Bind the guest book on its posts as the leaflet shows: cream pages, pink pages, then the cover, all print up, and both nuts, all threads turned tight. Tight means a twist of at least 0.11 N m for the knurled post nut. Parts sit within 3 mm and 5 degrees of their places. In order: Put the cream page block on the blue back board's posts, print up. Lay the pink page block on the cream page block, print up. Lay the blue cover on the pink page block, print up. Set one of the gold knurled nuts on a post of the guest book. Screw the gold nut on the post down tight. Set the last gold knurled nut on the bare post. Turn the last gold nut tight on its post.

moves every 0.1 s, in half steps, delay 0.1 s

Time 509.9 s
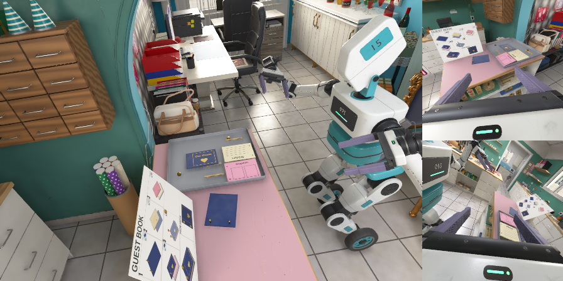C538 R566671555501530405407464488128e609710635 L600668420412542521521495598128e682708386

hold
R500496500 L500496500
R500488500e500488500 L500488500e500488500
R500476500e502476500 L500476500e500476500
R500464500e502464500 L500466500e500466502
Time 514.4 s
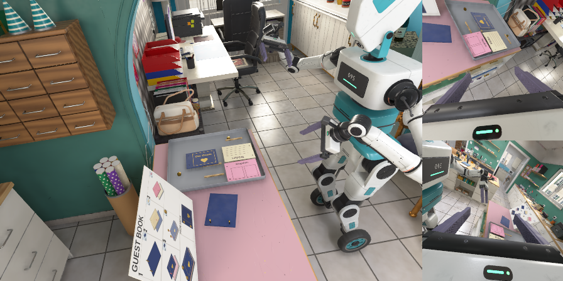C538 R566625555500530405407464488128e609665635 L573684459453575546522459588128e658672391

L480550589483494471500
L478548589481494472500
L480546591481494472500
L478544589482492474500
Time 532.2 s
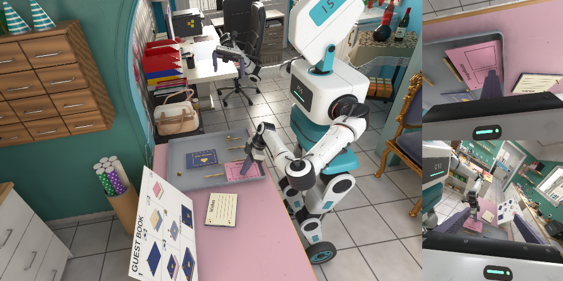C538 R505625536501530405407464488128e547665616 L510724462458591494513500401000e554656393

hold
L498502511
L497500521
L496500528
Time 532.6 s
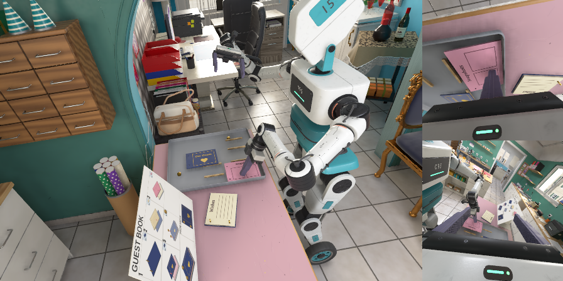C538 R505625536501530405407464488128e547665616 L510724463458591495513500401000e552656394

L499500529
L499502529
L498504525
L497504515
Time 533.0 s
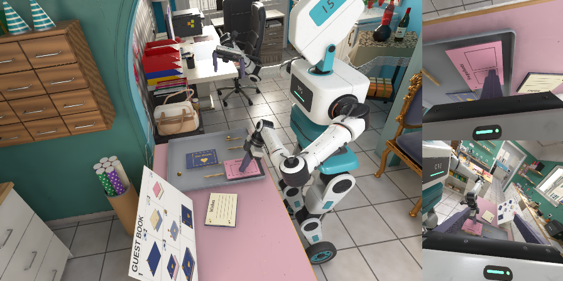C538 R505625536501530405407464488128e547665616 L509724468458591494513500401000e550657398

L499502506
L500484502
L499466502501500496540
L491460506503500487540
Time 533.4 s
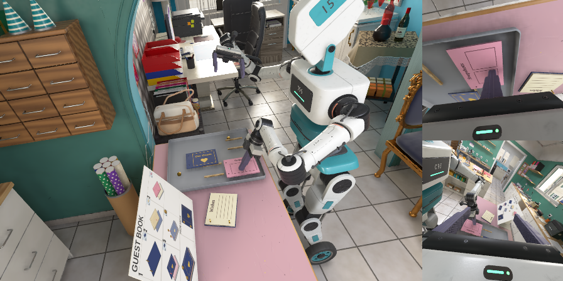C538 R505625536501530405407464488128e547665616 L509722470458591494513500401000e549656400

L486470511502500475540
L481480515503500469540
L481486517504500466540
L483488516506500466540
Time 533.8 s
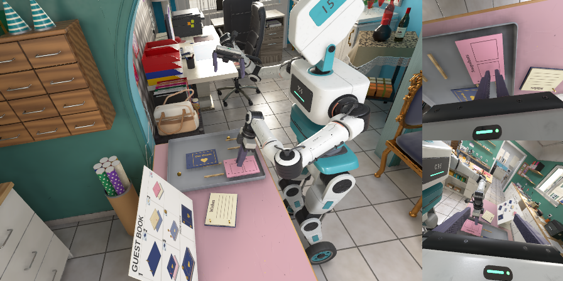C538 R505625536501530405407464488128e547665616 L506715473477597496513499401036e544651405

L485490516505500468540
L489492513505500476540
L492494510502500483540
L495496503502500491523
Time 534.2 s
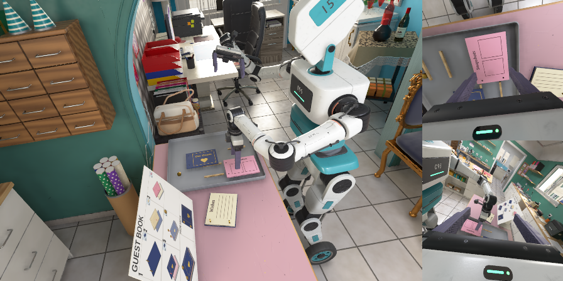C538 R505625536501530405407464488128e547665616 L503713476497600499513500401105e542650410

hold
hold
hold
hold
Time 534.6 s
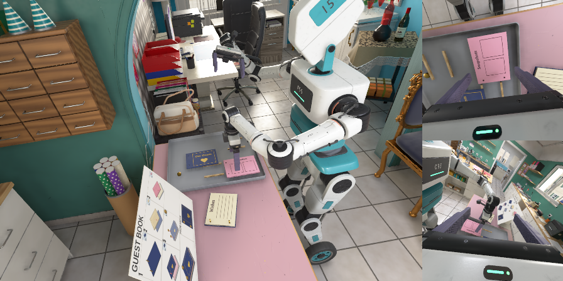C538 R505625536501530405407464488128e547665616 L502713476501600500513500401128e541650412

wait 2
L500520502
L500540502
L500548502500498500500
L500544500
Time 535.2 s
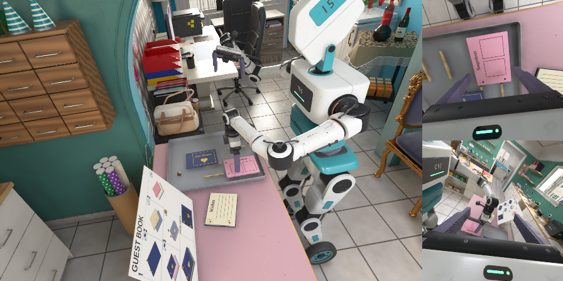C538 R505625536501530405407464488128e547665616 L503717476501600500513500401128e541652412

L500538500
L498530500
L500516500
hold
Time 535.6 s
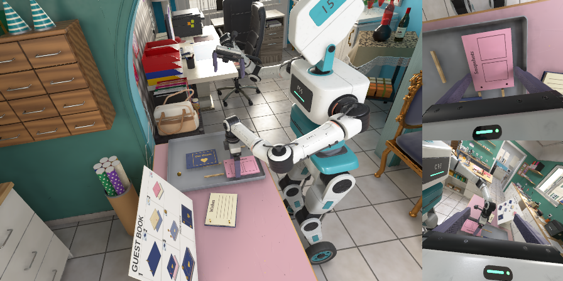C538 R505625536501530405407464488128e547665616 L502726476501600500514500401128e542656413

L500500500
L500500500500500500482
hold
hold
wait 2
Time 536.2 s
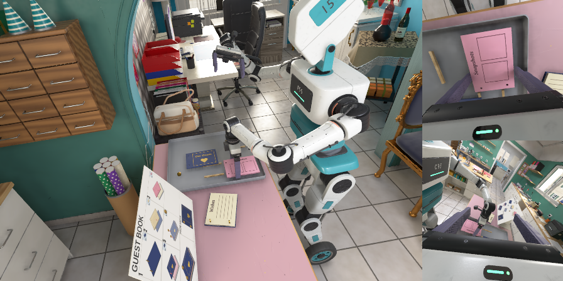C538 R505625536501530405407464488128e547665616 L502726476501600500514500401128e542656413

hold
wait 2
L500478500
L500454498
L496436491500494500500
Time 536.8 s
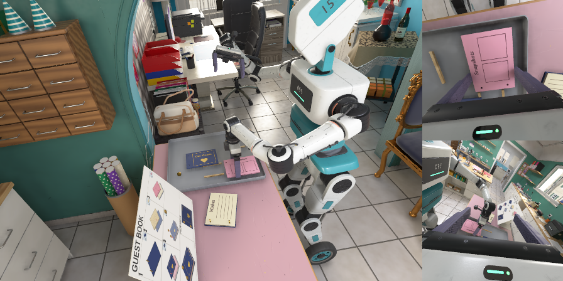C538 R505625536501530405407464488128e547665616 L502723476500600500513500401123e542653412

L491432479500486500500
L487442462500476500500
L484462450500468500500
L481480445500466498500
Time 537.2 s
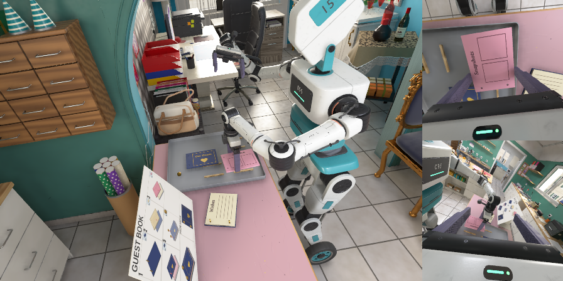C538 R505625536501530405407464488128e547665616 L501711472500600500524500403123e542649409

L481492445500466498500
L481500445500464500500
L483504444498464500500
L485506444500466500500
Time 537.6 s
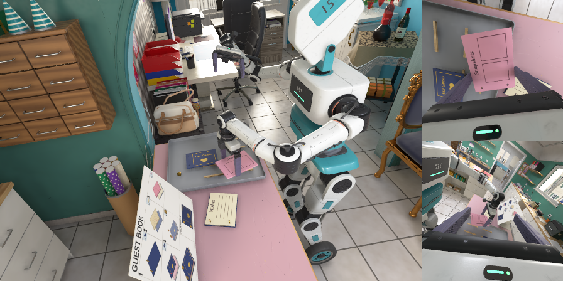C538 R505625536501530405407464488128e547665616 L497709460500600501548500413123e545647403

L485506446500466500500
L483508446500464500500
L483510446500464500500
L485510446500466500500
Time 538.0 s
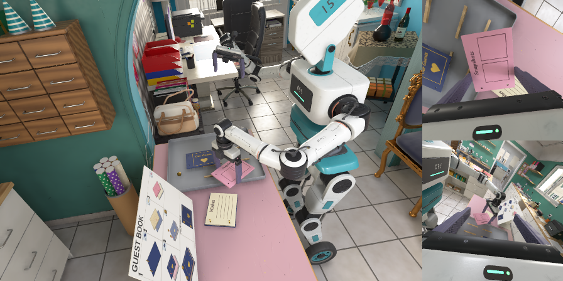C538 R505625536501530405407464488128e547665616 L493710448500600500570500429123e548648397

L486510448500466500500
L486510448500466500500
L486510448498466500500
L486512450498464500500
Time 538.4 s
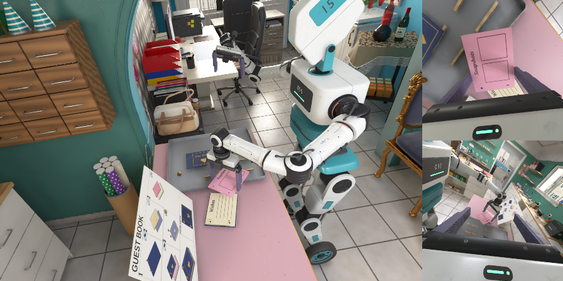C538 R505625536501530405407464488128e547665616 L489713435500600501588500452123e552649393

L487514452500464500500
L487512454500468500500
L488512458500470502500
L492508465500476502500
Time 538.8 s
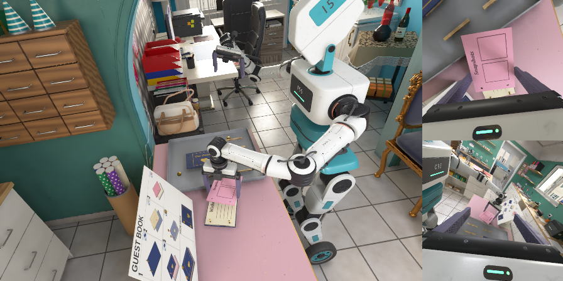C538 R505625536501530405407464488128e547665616 L487716426501600500596500474123e553650391

L494506475500484500500
L495502489500492500500
hold
hold
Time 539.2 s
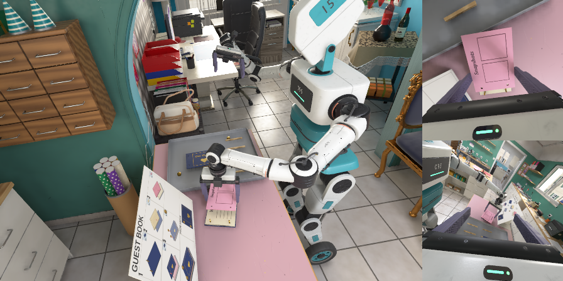C538 R505625536501530405407464488128e547665616 L485717420500600501599500487123e554650390

hold
hold
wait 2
L499502486
L495506470
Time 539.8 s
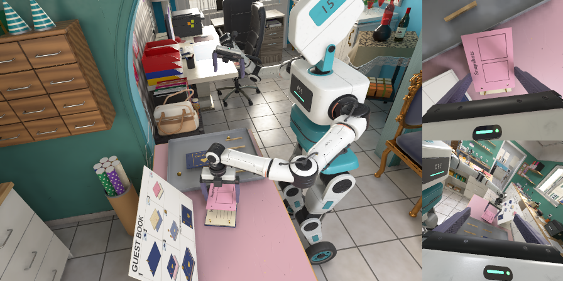C538 R505625536501530405407464488128e547665616 L485717420500600501599500487123e554650390

L493510461
L492510459
L495510462
L498508472
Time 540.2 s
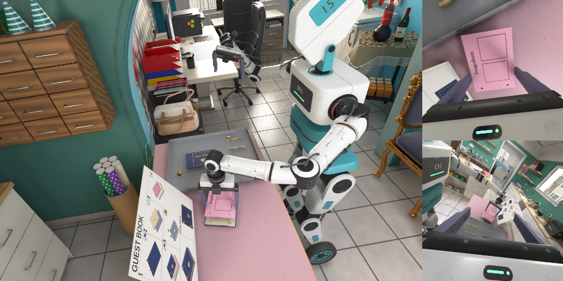C538 R505625536501530405407464488128e547665616 L483719412500600501599500487123e555650389

L497508486
L499510496
L500510500
L500510500
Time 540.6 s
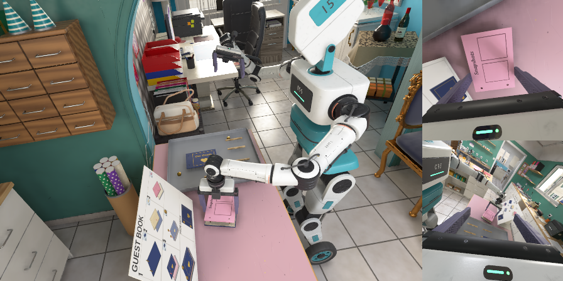C538 R505625536501530405407464488128e547665616 L483721409500600501599500487123e556651389

L500510500
L500510500
L500506500
hold
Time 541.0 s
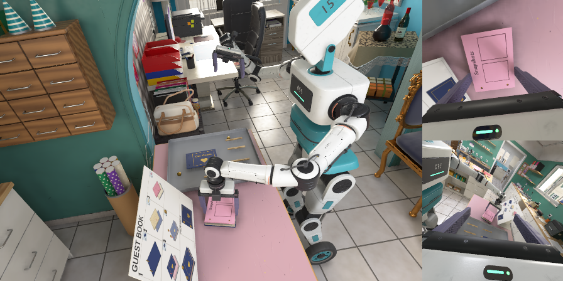C538 R505625536501530405407464488128e547665616 L483724409500600501599500487123e556652389

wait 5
L498504500
L498510500
L500514502
L500518502
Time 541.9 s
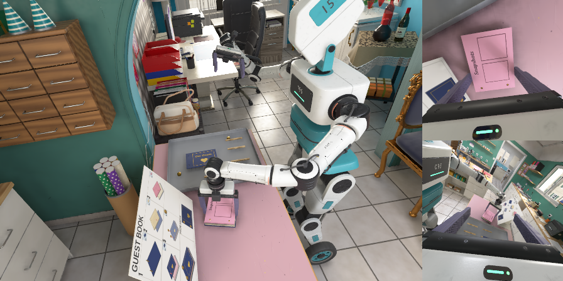C538 R505625536501530405407464488128e547665616 L483724409500600500599500487123e555652390

L500518502
hold
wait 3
L500502502
L502490501
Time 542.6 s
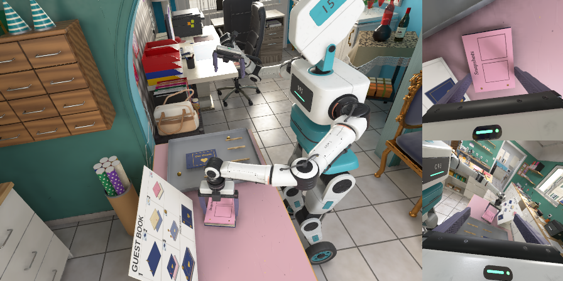C538 R505625536501530405407464488128e547665616 L483725409500600499599500487123e555653390

L500478502
L500470500
L501468504
L503472512
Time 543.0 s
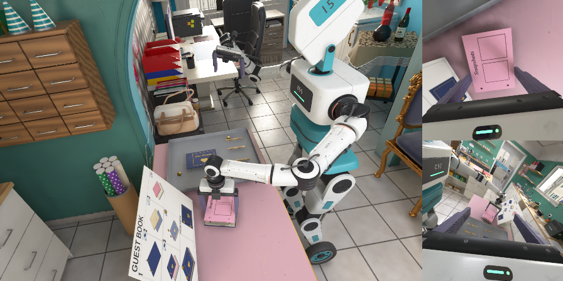C538 R505625536501530405407464488128e547665616 L483721409500600501599501487123e556651389

L505482530
L507492546
L505496548
L505500538
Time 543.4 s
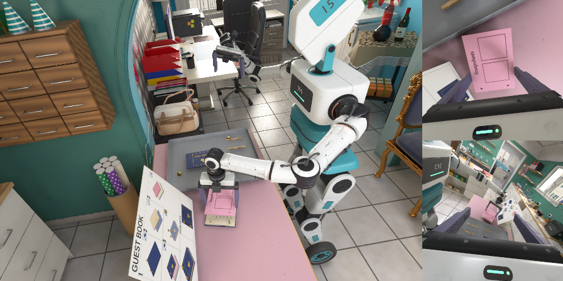C538 R505625536501530405407464488128e547665616 L484717415500600501599501487123e555650389

L503500522
hold
hold
hold
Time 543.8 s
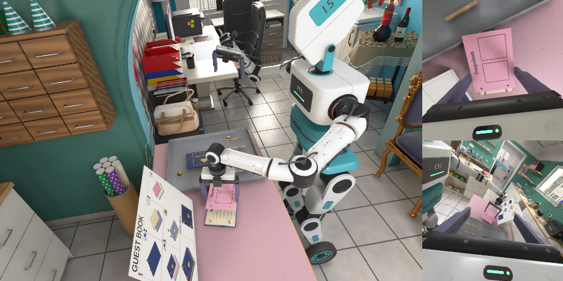C538 R505625536501530405407464488128e547665616 L485717420500600501599500487123e554650390

hold
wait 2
L499504486502500500500
L495508470504500499500
L495510462506500499500
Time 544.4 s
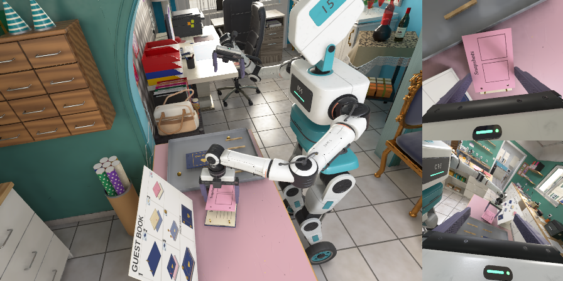C538 R505625536501530405407464488128e547665616 L484718417500600502599500487123e555650390

L495510460
L496510464504500501500
L498508472
L498508484
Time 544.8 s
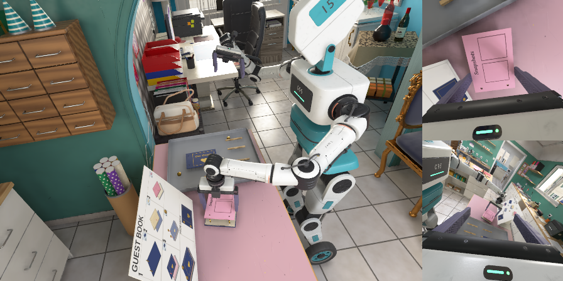C538 R505625536501530405407464488128e547665616 L483720410500600505599500487123e556651389

L499508496
L499510502
L500510502
L500510500
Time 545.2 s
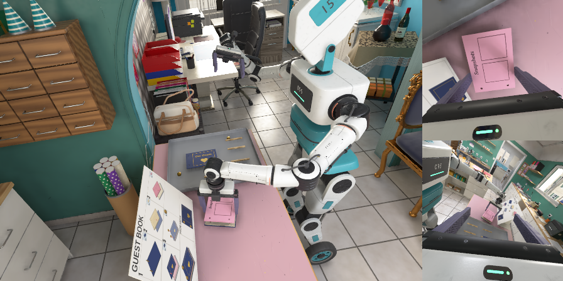C538 R505625536501530405407464488128e547665616 L483722409500600505599501487123e556652389

L500510500
L500506500
L500502500
hold
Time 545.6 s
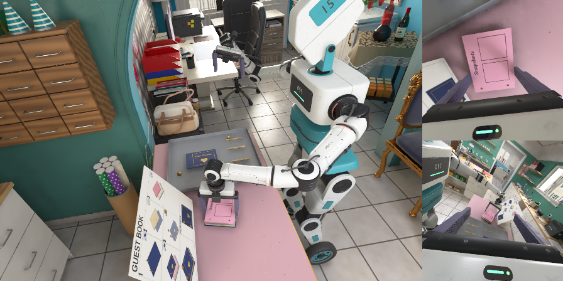C538 R505625536501530405407464488128e547665616 L483724409500600505599501487123e556652389

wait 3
L500500500
L500506500
L500512500
L500514500
L500510500
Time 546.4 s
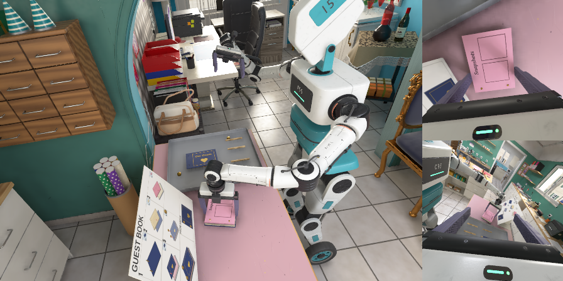C538 R505625536501530405407464488128e547665616 L483725409500600505599501487123e556653389

L500506500
hold
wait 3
L500502500500500500510
hold
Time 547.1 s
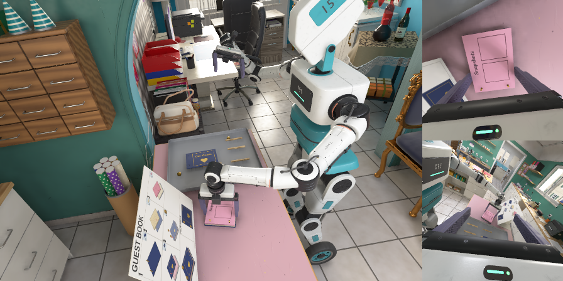C538 R505625536501530405407464488128e547665616 L483726409501600505599500487123e556654389

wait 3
L500500500
hold
hold
R493514497505504495460 L500478500
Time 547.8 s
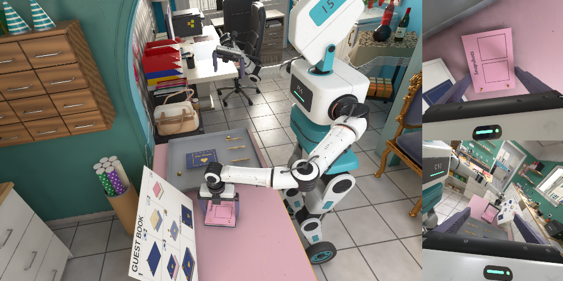C538 R505625536501530405407464488128e547665616 L483727409501600505599500487128e556654389

R484530493510510489460 L500454502
R475544489515514484460 L496436509499504504500
R471552488518518481460 L491430516499508506460
R468556487520520481460 L485436532498516511460
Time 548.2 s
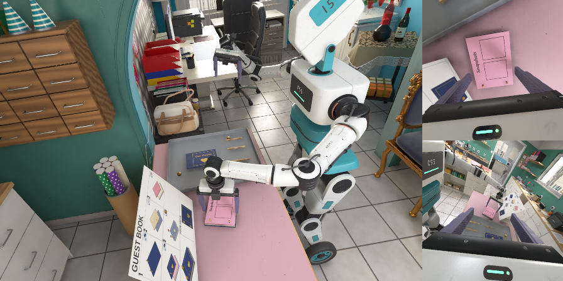C538 R501631535498536407404472492098e548664617 L483718410499600505599502485128e556650388

R468558487520522481460 L482450545495524515460
R467560489520524481460 L479468552494528520460
R467558489518526481461 L478480554494530520460
R466558487516528482500 L478490554494530518460
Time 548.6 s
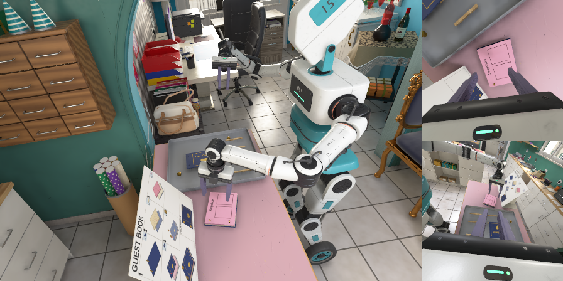C538 R493645532488552416401489506009e547661618 L478707420487599503593514467078e556646388

R466558487517528484500 L478492554494528518460
R465558490517530484500 L478494556492528518460
R467558489515530486500 L478496556491530516473
R467558489514532489500 L477498559489530513500
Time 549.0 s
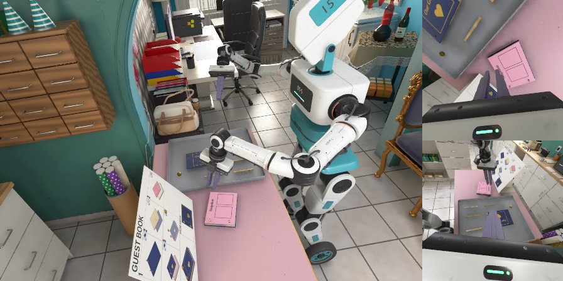C538 R486658529479564426404500527000e546661617 L474705432474597502581523446000e553647390

R467556489512532489500 L477502561488530511500
R467556489512532489500 L478504563488532509500
R465556490510534489500 L479504560488532509500
R465556490510534491500 L479506560485530508500
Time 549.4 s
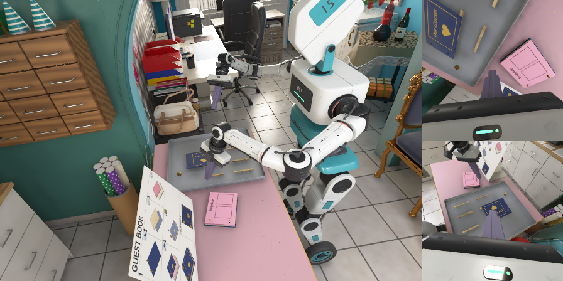C538 R479671527469573439413504549000e543662614 L469705446467594500564523427000e548646398

R467556489509534494500 L480508562485530506500
R467556489507536496500 L478510563484532504500
R467556489507536496500 L480512562484532502500
R467554489505536497500 L480514564486532501500
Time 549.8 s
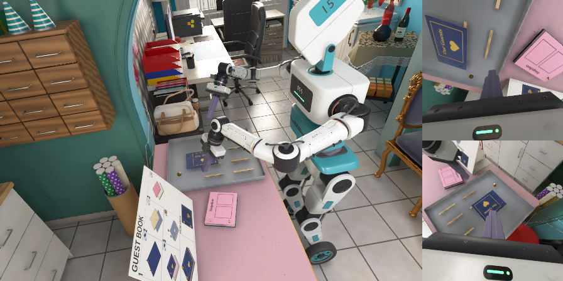C538 R472682525460578452427505568000e540665610 L465707457463593498547516413000e543646406

R465554490506536499500 L480514562485530499500
R467556489504536501500 L481514560485530499500
R467554491502536501500 L484512555485528499500
R467554491503536503500 L487510542490520500500
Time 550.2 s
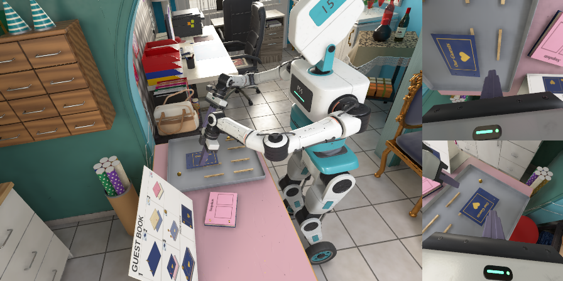C538 R464694522450580467448503585000e536670602 L461710471463593496525506403000e538646420

R467552489501536506500 L491506531494514499500
R467550489501534506500 L495504515
R472546492499532506500
R478538493499526506500
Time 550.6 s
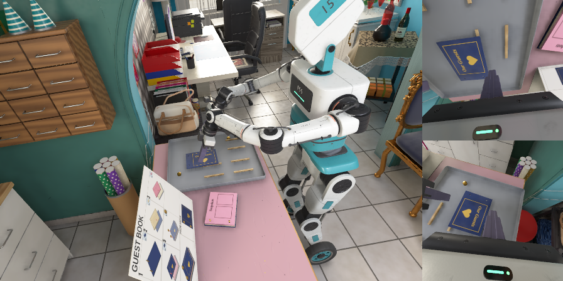C538 R457705520441579483473500596000e534676593 L459712478463593495514500401000e536646428

R485526495499516504500
R491512498500508502500 L500500500500502500500
hold
L500500500500500500500
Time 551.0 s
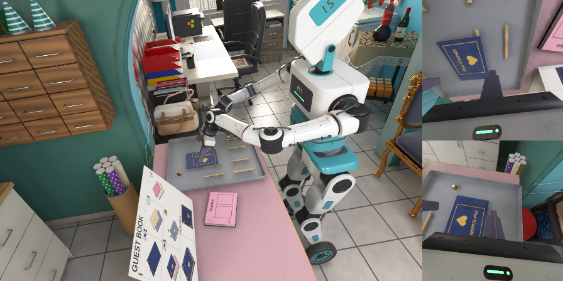C538 R453711519437577491486500599000e533680588 L459712478463593495514500401000e536646428

hold
hold
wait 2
R500522498496500501500 L500518502496500499500
R500544498492500500500 L499536502492500500500
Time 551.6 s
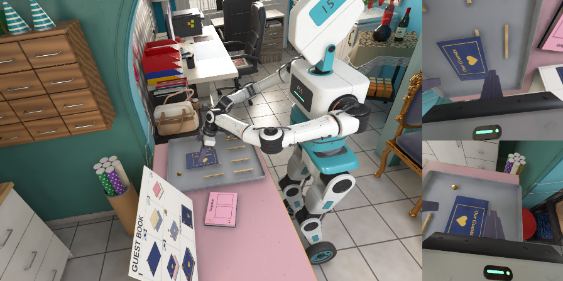C538 R453711519437577491486500599000e533680587 L459712478463593495514500401000e536646428

R500558498491500498500 L499548502490500500500
R500554498492500500500 L500550502492500500500
R501546498 L500544500
R502534500 L499534502
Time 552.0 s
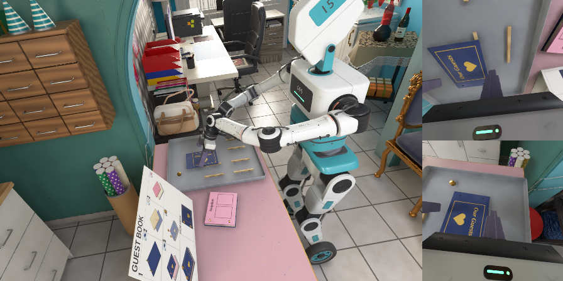C538 R453723519437576486486506599000e538685589 L459722478463592489514493401000e536650434

R501518496 L499518504
R502506489 L500506508500500500500
R501500487 L498500511
R502498489 L498500511
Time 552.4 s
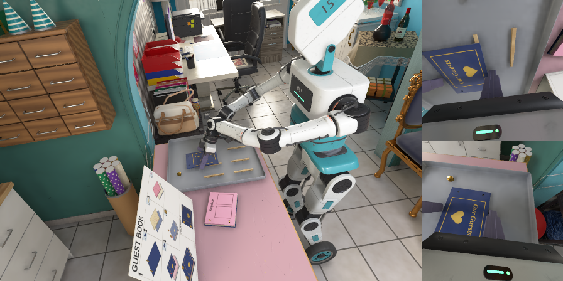C538 R453727518437576486486506599000e538686588 L459726479463592489514493401000e536652435

R501498494
L500500508
hold
hold
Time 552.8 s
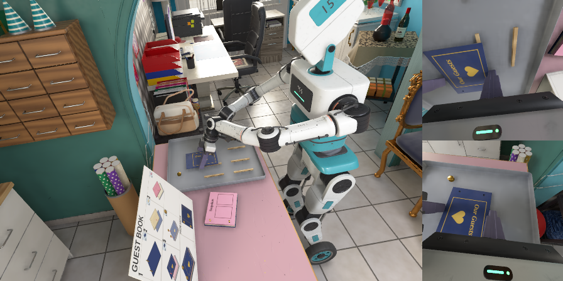C538 R453727517437576487487506599000e538686587 L458726480464592488514493401000e536652437

hold
R503474493 L499476506
R502448491 L501450506502500500500e498484492
R503428487498496500500 L507430503502498500500e498474484
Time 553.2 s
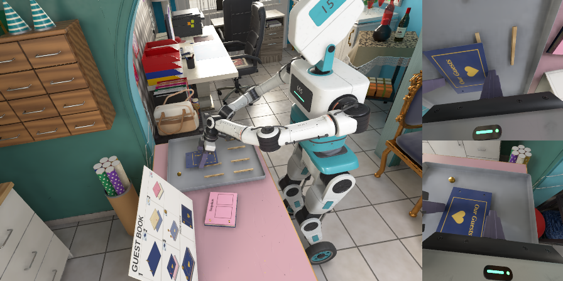C538 R453721517437576487487505599000e537684587 L458721480464592487515492401000e536650436

R510424479498490500500 L518426496502494501500
R520436461500480500500 L541438480504484501500
R532456441502470501500 L564462465506474501500
R540484427502464501500 L577492453509466502500
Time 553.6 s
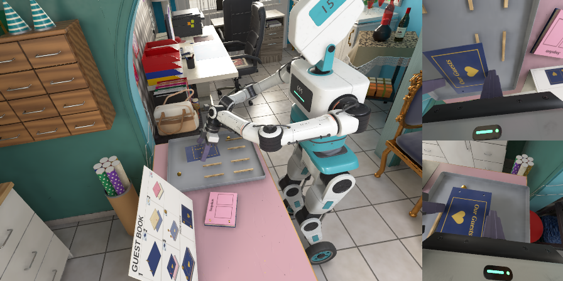C538 R456710512438576483478504597000e534680587 L464709476464592485524493403000e536645430

R543506422502462501500 L583514452509464502500
R545518420502462501500 L584526454506464501500
R544522424500464502500 L576528458506466501500
R537520438500470500500 L560524468506474501500
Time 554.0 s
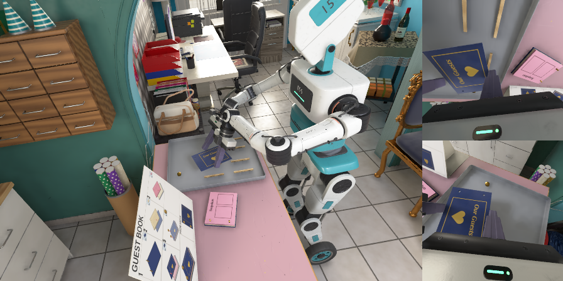C538 R465712496444576468451500587000e532681583 L484713463467592479551498414000e541648411

R528514454500478498500 L540518478504482499500
R516508472 L521510491
hold
hold
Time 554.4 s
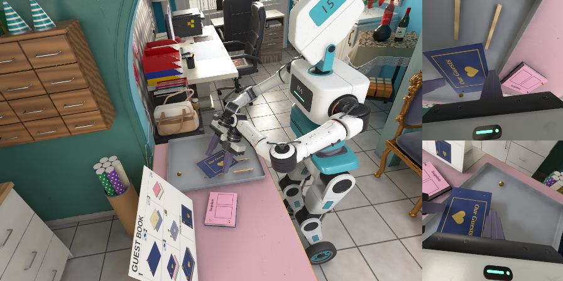C538 R468714490447577464443499582000e532682581 L489716460470593477558499418000e543649408

hold
B499500504
L497496505502500501500 B498500516
R506498492498498500500 L499496504 B498500533
R506498490 B497500549
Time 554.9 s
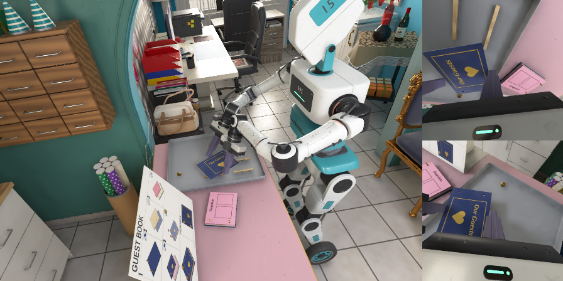C538 R469714488448577463442499581000e531682580 L490716457470593477559499420000e545649406

L499498502 B496500560
R506498490 L499498502 B496500565
L499496502502500501500 B496499565
L497498505 B496499560
